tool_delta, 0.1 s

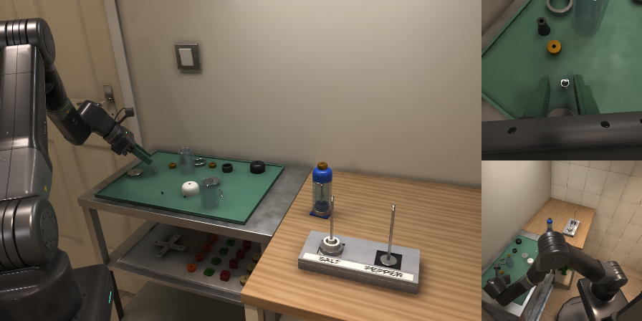R -345 540 1211, 62 76 18, 28 0 -96, 29. Base. Camera 603, -3 43 90, 100 7 0

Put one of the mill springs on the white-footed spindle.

R502502501 B500500500
